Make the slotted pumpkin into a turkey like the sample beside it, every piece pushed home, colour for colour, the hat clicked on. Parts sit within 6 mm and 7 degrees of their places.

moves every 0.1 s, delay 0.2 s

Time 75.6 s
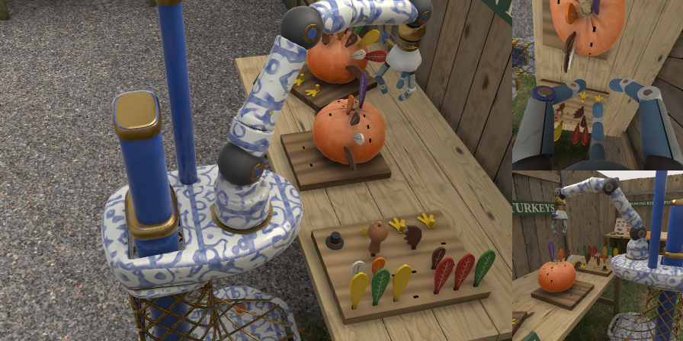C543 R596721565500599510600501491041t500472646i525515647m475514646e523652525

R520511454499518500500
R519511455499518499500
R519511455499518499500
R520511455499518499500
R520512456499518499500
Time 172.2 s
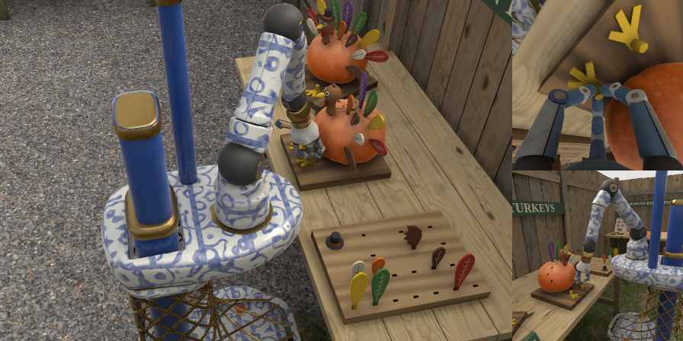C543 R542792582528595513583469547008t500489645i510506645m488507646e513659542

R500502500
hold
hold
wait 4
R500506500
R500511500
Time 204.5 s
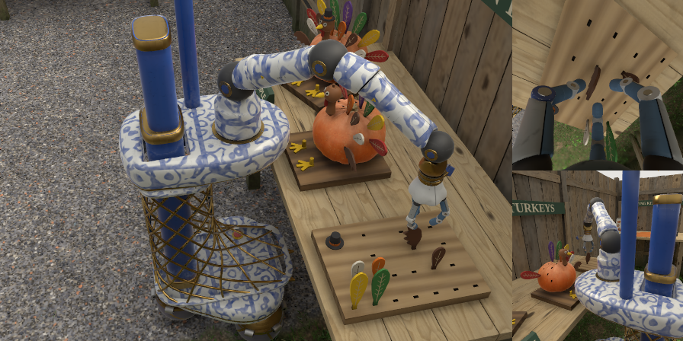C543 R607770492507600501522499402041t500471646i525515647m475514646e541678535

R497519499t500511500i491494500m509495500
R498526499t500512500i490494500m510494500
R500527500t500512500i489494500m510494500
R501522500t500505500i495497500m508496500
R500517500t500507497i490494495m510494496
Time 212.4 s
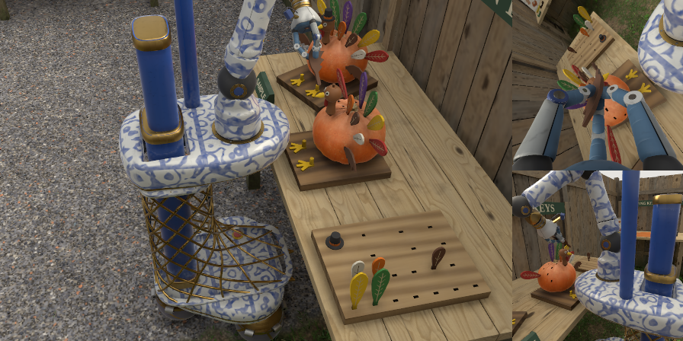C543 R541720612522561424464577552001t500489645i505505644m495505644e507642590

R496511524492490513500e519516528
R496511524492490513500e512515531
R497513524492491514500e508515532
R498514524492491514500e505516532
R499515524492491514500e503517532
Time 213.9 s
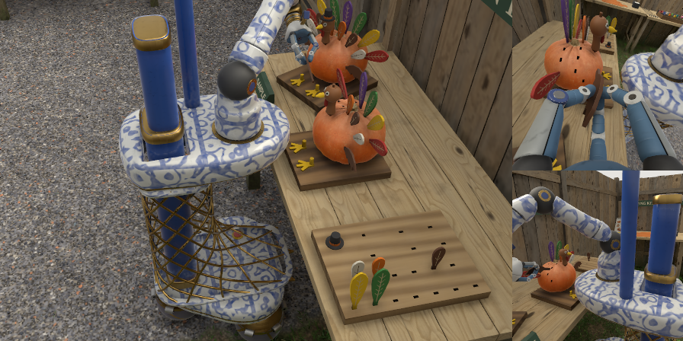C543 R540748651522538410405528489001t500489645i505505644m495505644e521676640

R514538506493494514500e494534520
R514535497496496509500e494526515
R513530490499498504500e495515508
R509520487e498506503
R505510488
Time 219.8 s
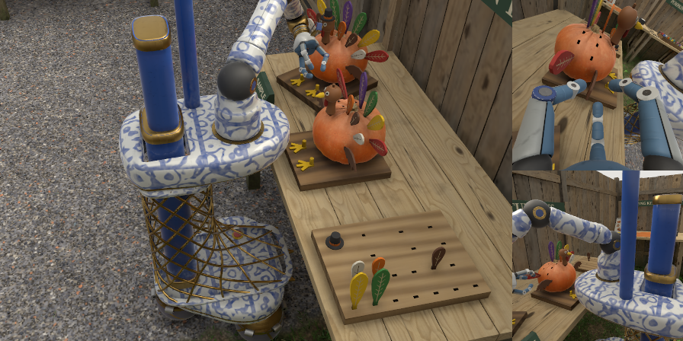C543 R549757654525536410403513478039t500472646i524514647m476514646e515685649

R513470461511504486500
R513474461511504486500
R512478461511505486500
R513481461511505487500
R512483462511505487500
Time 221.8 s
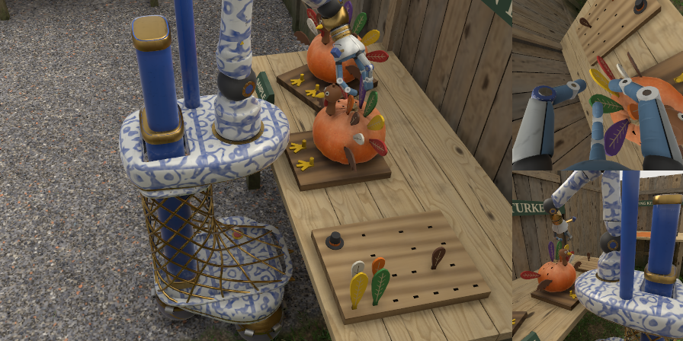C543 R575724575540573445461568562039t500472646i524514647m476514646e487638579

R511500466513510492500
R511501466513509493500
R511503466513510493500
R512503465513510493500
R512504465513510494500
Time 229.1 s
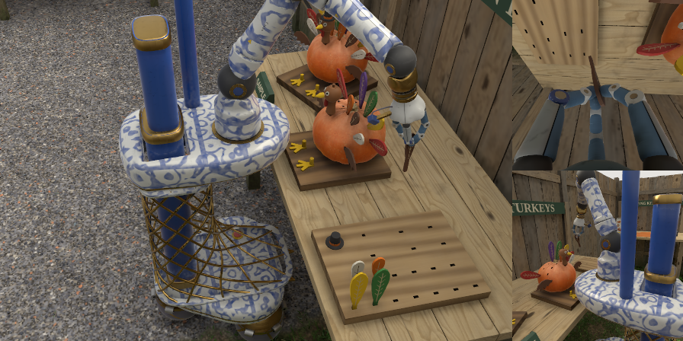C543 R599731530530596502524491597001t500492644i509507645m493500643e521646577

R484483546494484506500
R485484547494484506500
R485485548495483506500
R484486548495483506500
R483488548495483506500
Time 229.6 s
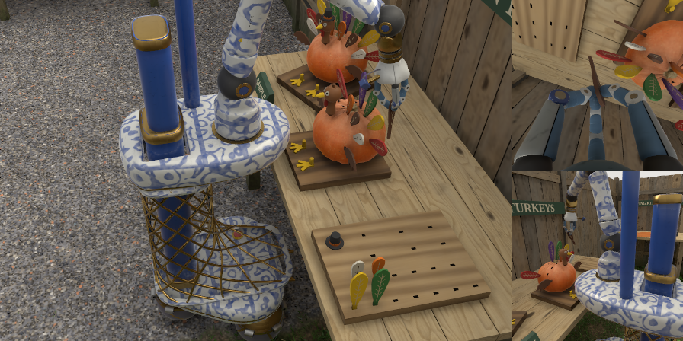C543 R590721555521598498494504600001t500492644i509507645m493500643e503640581

R483490548496484506500
R484492549497484506500
R484494549497484506500
R483495549497485506500
R482497549498485505500
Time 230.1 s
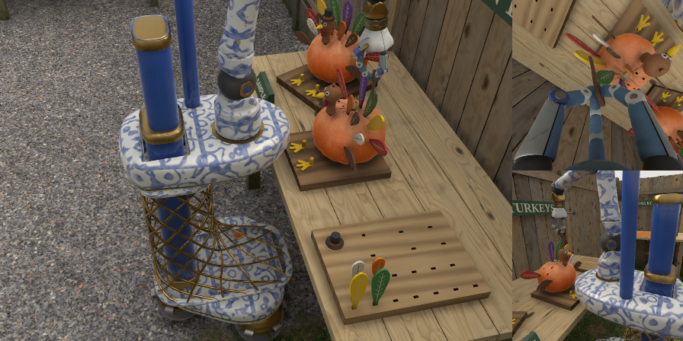C543 R581715581512599494463510592001t500492644i509507645m493500643e494638580

R482501549498485505500
R483504549498487506500
R483508548498488506500
R483513546499488505500
R483518543500489504500
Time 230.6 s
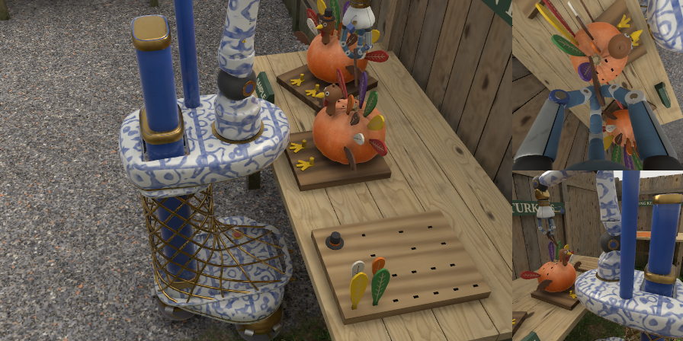C543 R572715605506599491440511579001t500492644i509507645m493500643e494638584

R486524535500490504500
R490528525500492503500
R494530513500495502500
R497529502e504503511
R499522497
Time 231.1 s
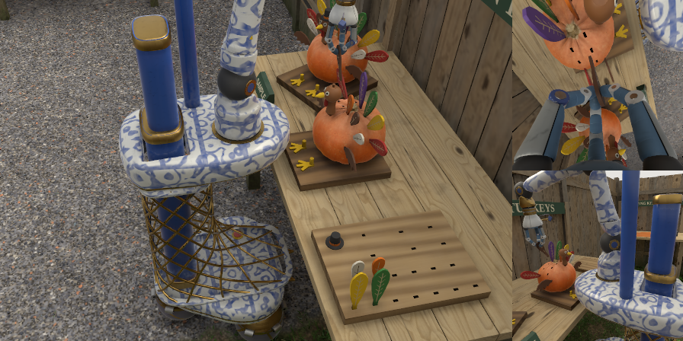C543 R563726629499599488423507564001t500492644i509507645m493500643e499640593

R500514496
R501509495
R501506496
R501504498
R500502499
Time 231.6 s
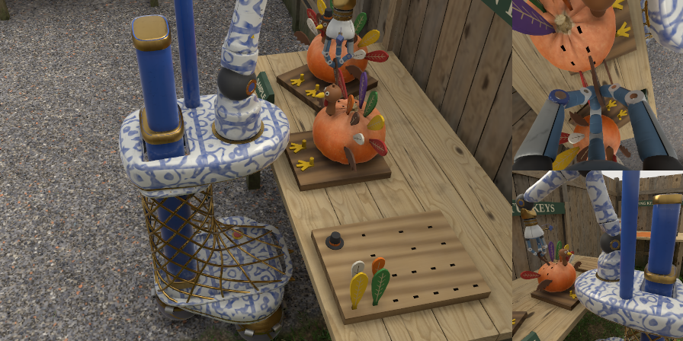C543 R562737629498599488422506562001t500492644i509507645m493500643e501641597

hold
hold
hold
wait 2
R501503496
R502506492500499501500
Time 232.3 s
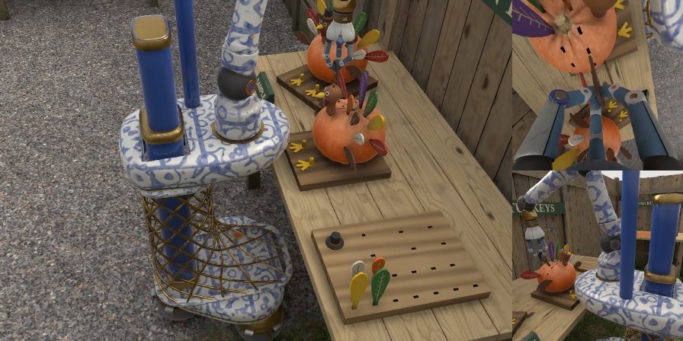C543 R562738628498599489422506563001t500492644i509507645m493500643e501641597

R502507493
R501506495
R501505496
R501505496
R501505497
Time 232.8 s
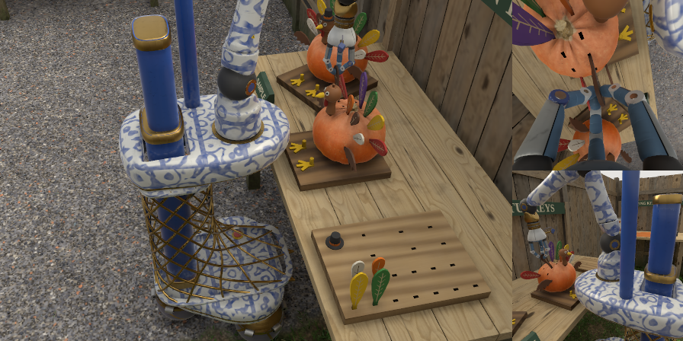C543 R563741625498599489422505562001t500492644i509507645m493500643e502642597

R500504498
R500502498
hold
hold
hold
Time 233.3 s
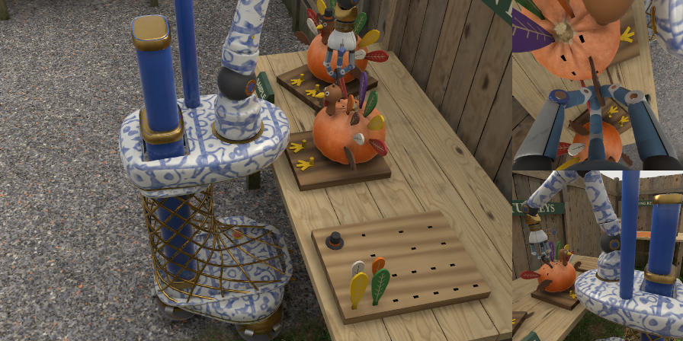C543 R563744624498599489422505562001t500492644i509507645m493500643e503642597

hold
hold
R501505497
R502510493
R502512492
R501511492
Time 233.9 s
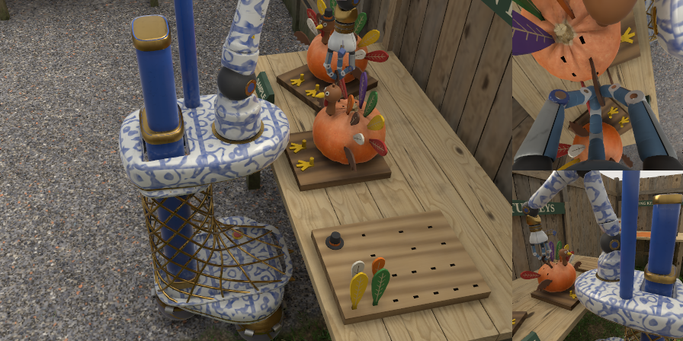C543 R564745623498599488422505562001t500492644i509507645m493500643e503642597

R501507495
hold
hold
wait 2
R500501500t500508496i487491492m511496494
Rt500501500i499500500m501500500
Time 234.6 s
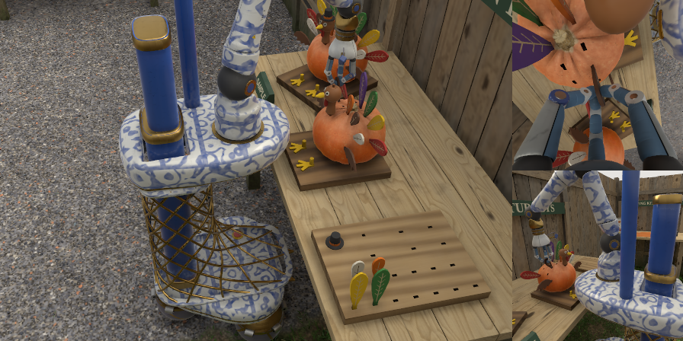C543 R564749621498599488422505562001t500492644i509507645m493500643e505642598

Rt500499500i501500500m499500500
Rt500498500i501500500m499501500
R500501499t500498499i501500499m499501499
R500499500t500498499i502500499m498501499
R500491503t500491501i509503500m490508501
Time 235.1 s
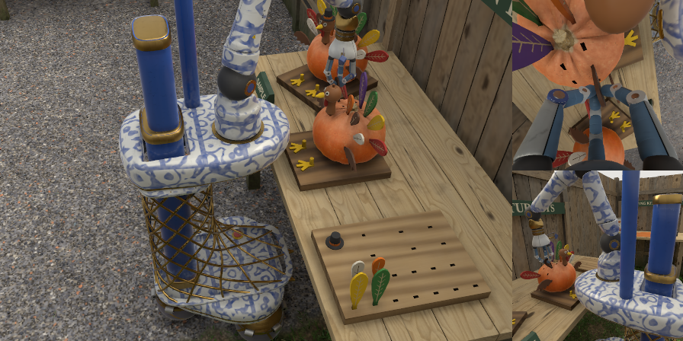C543 R564749621498599488422505562006t500489645i510509646m491501644e505642598

R499482506t500485502i515506500m484513503
R498473508i512505501m487511503
R499467508500502500500t500492501i507503501
R500466501500506500500
R500469492500510499500
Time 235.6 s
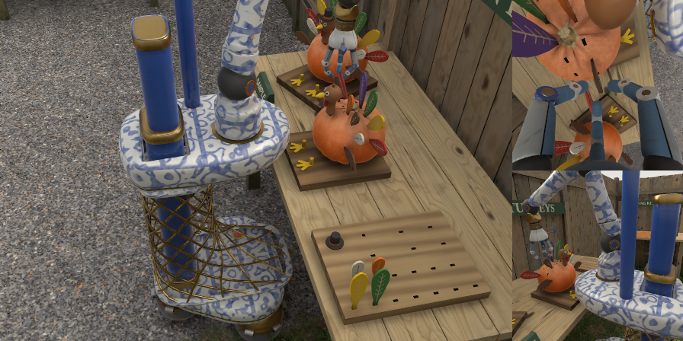C543 R564740623498599488422506562036t500475646i523513646m477512646e502641596

R501475481500515499500
R503481472500517499500
R504488468500518499500
R503493467499519498500
R503497468499519498500
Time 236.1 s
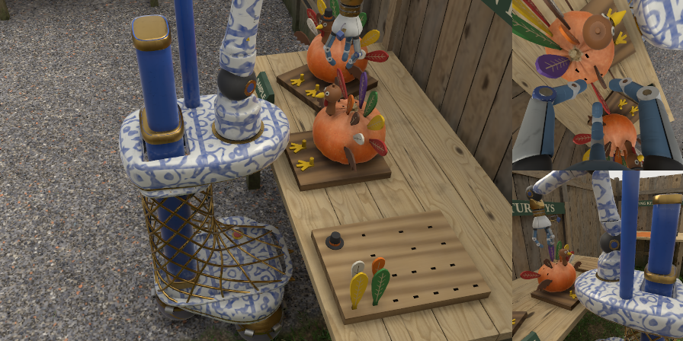C543 R565726614497599490440507580039t500473646i524514647m476513646e497639588

R503499469499518499500
R503500470499518499500
R503501471499518498500
R502503472500518498500
R503503473500518498500
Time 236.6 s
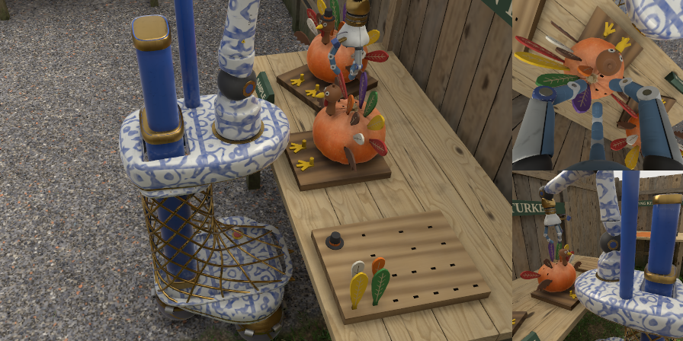C543 R566725597497599490472509596039t500473646i524514647m476513646e494638583

R503503474499518498500
R502503475499518499500
R502504475499519499500
R503504475499519498500
R503504475500518498500
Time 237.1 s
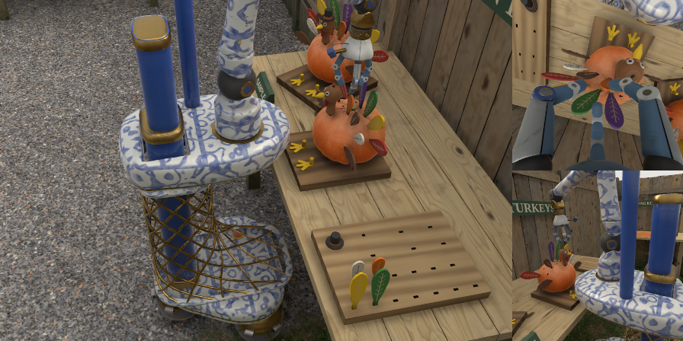C543 R567727582496600491507509599039t500473646i524514647m476513646e493638580

R502505476500518499500
R502505476499518499500
R503505476499518498500
R503505477499518498500
R502505477499518499500
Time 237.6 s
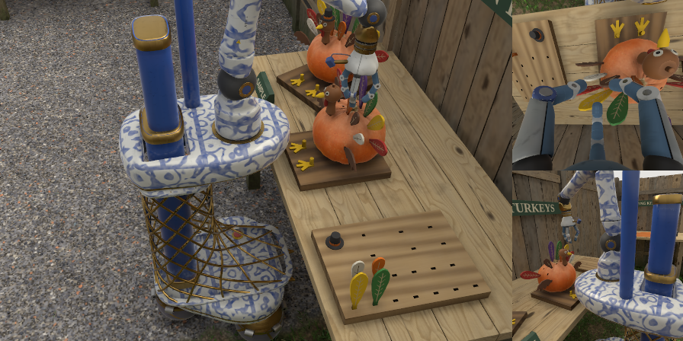C543 R569729570496600492538509592039t500473646i524514647m476513646e495638580

R502506478499518499500
R502506477499519499500
R502506477500519499500
R503506478500518498500
R503506478499518498500e512503505
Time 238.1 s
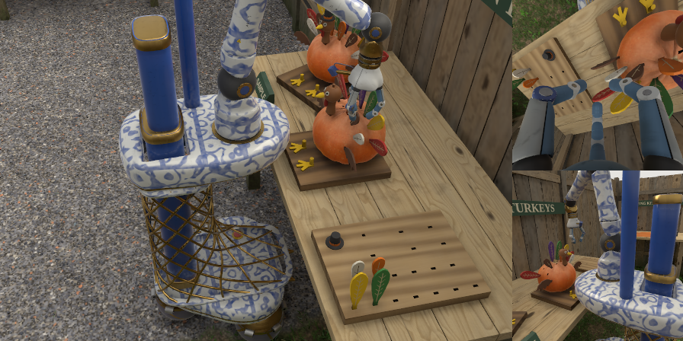C543 R570733556495600493570508571039t500473646i524514647m476513646e500639581

R502506478499518499500
R502506478499518499500
R502506477499519499500
R502506478499518499500
R502507478499518499500
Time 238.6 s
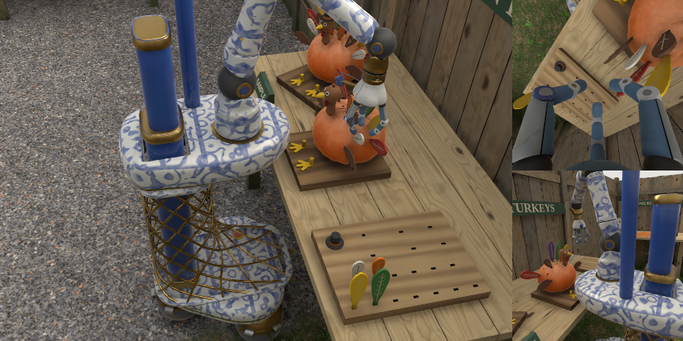C543 R571736543496600494591507542039t500473646i524514647m476513646e508641582

R502507478499518499500
R503507478499518499500
R502508478499518499500
R502508477499519499500
R502508477499519499500
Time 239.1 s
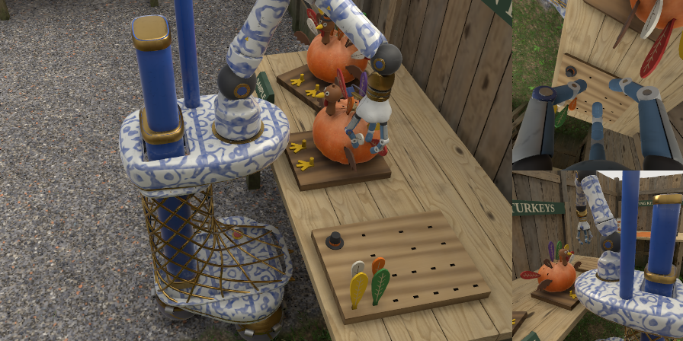C543 R573740531495600494600506508039t500473646i524514647m476513646e518645582

R503508477499518499500
R502508477500518499500
R502508477499518499500
R502509476499518499500
R502509476499518499500e520514492
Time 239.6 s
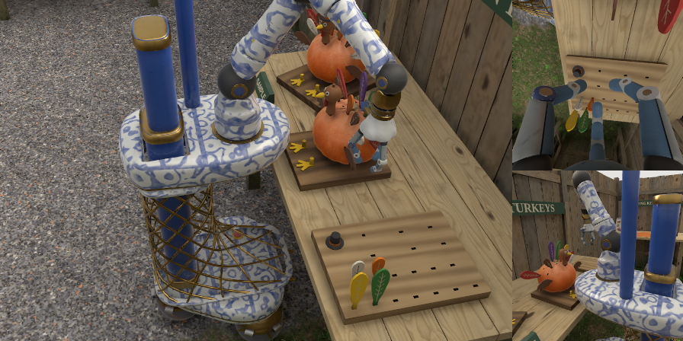C543 R574745519494600496596505472039t500473646i524514647m476513646e528650579

R502509476499518499500
R503510476499518499500
R502510475499518499500
R502511474499518499500
R502511474499519499500
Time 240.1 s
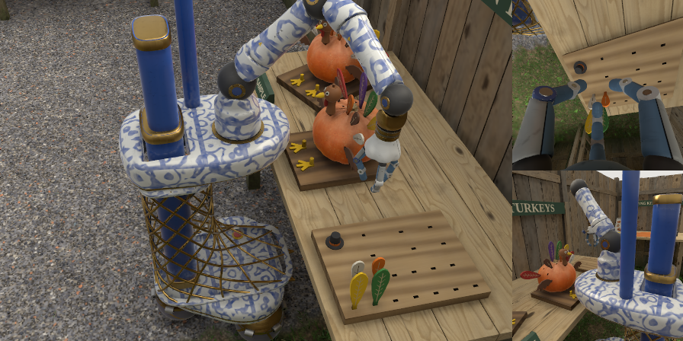C543 R575750505494600497581503441039t500473646i524514647m476513646e539658573

R503512474499519499500
R503513472499518500500
R502514471499518500500
R502515471498518499500
R503516470498518499500
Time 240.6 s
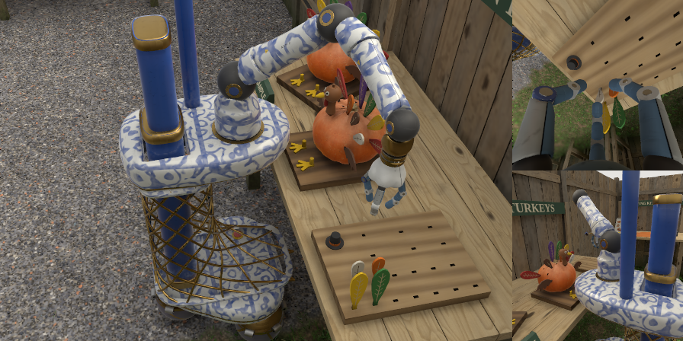C543 R576757490493600498555502417039t500473646i524514647m476513646e547669563

R503519468499518499500e510529474
R503522467499517499500
R502524470499512499500
R502523475499506500500
R501519484
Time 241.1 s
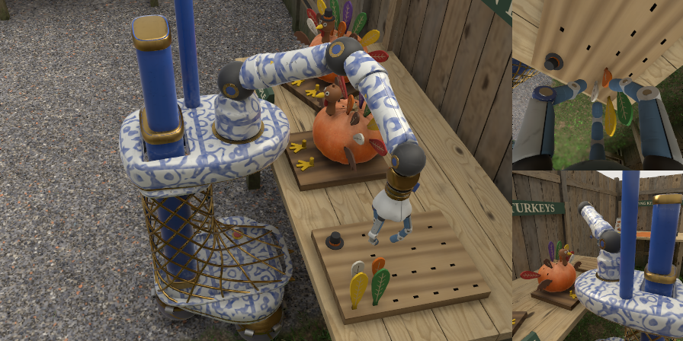C543 R578766475493600499527501404039t500473646i524514647m476513646e553684548

R500513492
R500506498
hold
hold
hold
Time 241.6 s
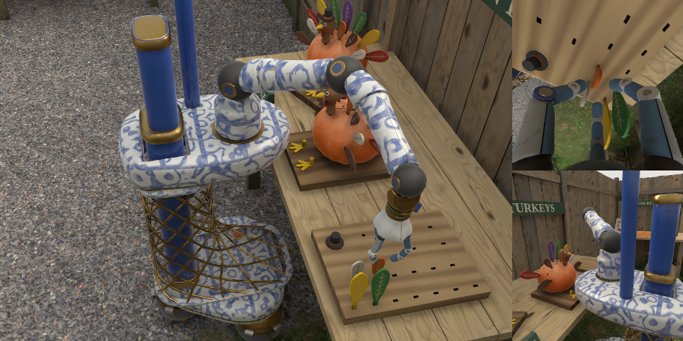C543 R578775467493600499521500402039t500473646i524514647m476513646e553692540

hold
R500510499t500505501i495497500m504498501
R499521499500500499500t500511501i490494500m509495501
R499523500t500512500i489494500m510495500
R499518500t500512499i489494499m512494499
R499510500t500506499i494497499m506497499
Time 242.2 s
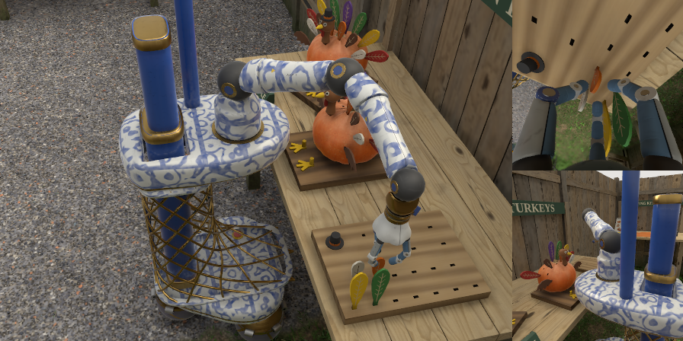C543 R578780467494600499522500402031t500478647i521512647m479512647e553694540

Rt500504500i495497500m505497500
Rt500505498i494496497m505496497
Rt500515491i482489488m518489488
Rt500523485i474484478m526484479
R500499500t500520487i482486485m518487485
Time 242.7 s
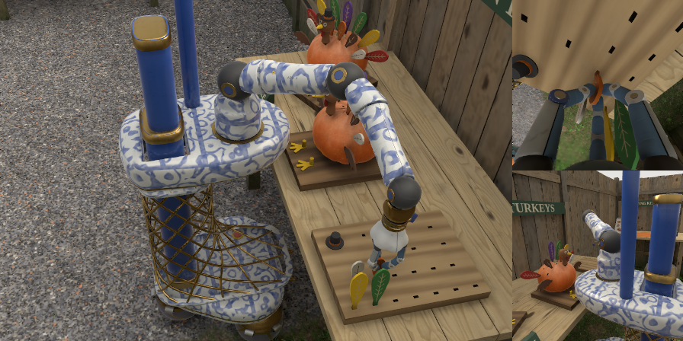C543 R578785467494600498522500402009t500488647i510507647m489507647e554696539

R500494500t500519489i485487488m515487488
R500488500t500518489i485486488
R500481500t500519488i485486487m515486487
R500476500
R500475500e498491504
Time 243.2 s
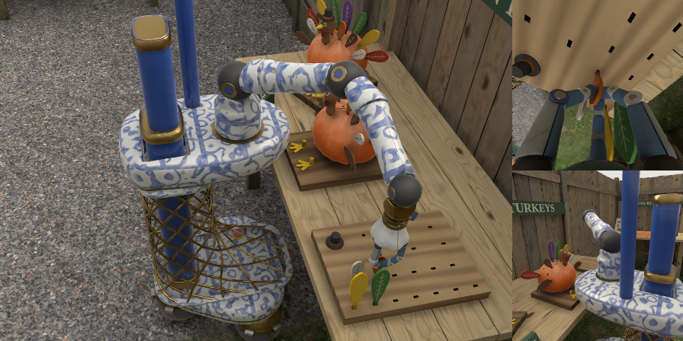C543 R578782467494600499522500402002t500489645i505506644m494506644e554695540

R500478500i485485487m514486488
R500488500
R500496500
Ri486484487m514485488
hold
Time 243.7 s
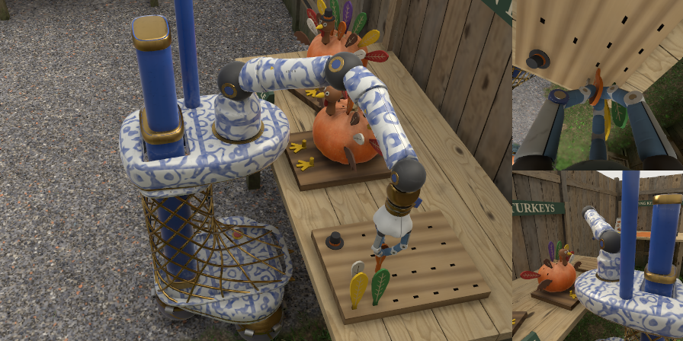C543 R578772467494600498522500402002t500489645i505505644m494505644e552690541

hold
R499490503
R499478508500499500500
R499467517499496500500t500520487i487484487m513485488
R498462524499493500500
